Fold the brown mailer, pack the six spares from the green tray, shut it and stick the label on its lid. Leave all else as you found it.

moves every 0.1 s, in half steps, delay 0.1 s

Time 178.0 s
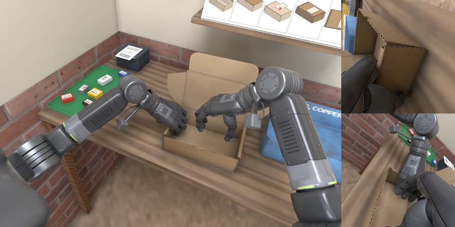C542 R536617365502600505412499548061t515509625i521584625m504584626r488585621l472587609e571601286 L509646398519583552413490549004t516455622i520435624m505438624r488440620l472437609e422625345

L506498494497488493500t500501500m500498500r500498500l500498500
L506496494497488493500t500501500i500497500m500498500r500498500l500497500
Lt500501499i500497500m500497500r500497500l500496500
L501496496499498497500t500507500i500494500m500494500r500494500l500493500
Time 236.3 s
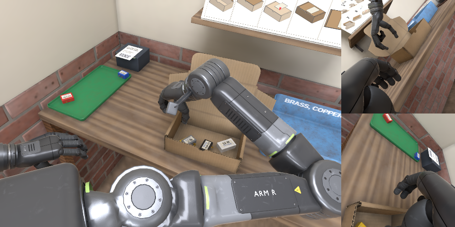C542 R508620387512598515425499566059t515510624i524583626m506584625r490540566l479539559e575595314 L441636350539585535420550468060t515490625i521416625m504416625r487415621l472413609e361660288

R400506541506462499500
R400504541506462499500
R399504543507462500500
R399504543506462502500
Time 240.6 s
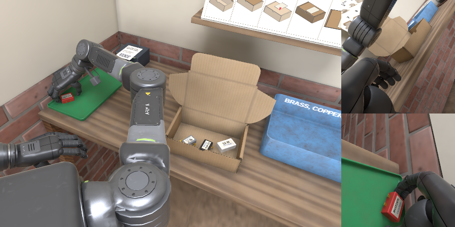C542 R408646433482594529414500449057t515511624i524582626m506583625r490540566l479539559e491595381 L440636351539585535420550468060t515490625i521416625m504416625r487415621l472413609e362660288

Rt500505500i500495500m500495500
Rt500504500i500495500m500495500
Rt500504500i500495500
Rt500504500i500494500m500496500
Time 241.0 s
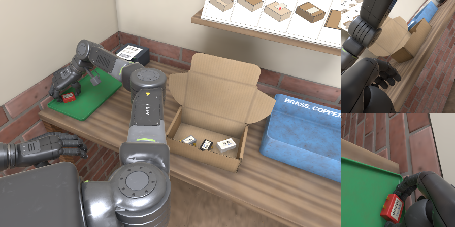C542 R408646434482594529414500449044t515517624i524576626m506576625r490540566l479539559e491595381 L440636351539585535420550468060t515490625i521416625m504416625r487415621l472413609e362660288

Rt500504500i500494500m500496500
Rt500499500i500499500m500496500
Rt500507499i499496499m500498500r500500499
Rt501516497i499493498m500496498r500500497l500500497
Rt502523495i499490498m500493498
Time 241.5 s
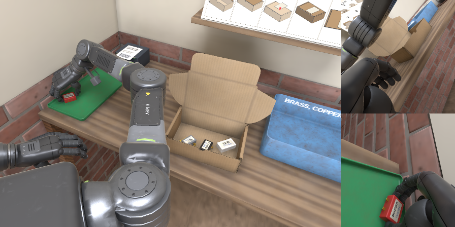C542 R408646434482594529414500449041t515517625i524573626m506574625r490540566l479539559e491595381 L440636351539585535420550468060t515490625i521416625m504416625r487415621l472413609e362660288

Rr500500497
Ri499488498m499491498r500500497l501501498
Rm499490497l501501498
Rr500500497l501501498
Rr500500497l500500498
hold
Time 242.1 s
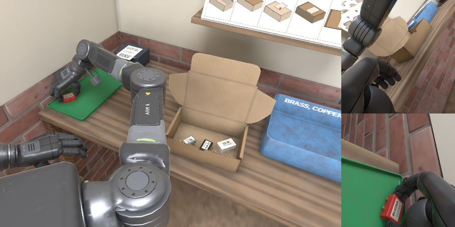C542 R408646434482594529414500449039t515519624i524573626m506574625r490540561l479540555e491595381 L440636351539585535420550468060t515490625i521416625m504416625r487415621l472413609e362660288

Rr500501497l500500498
hold
R502496497
Rr499501499l500501499
hold
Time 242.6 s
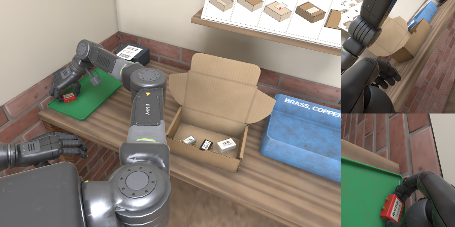C542 R409646433482594529414500449039t515519624i524573626m506573625r490541557l479541552e491595381 L440636351539585535420550468060t515490625i521416625m504416625r487415621l472413609e362660288

hold
R499478497r500501499
R501458496
R506430492e511462502
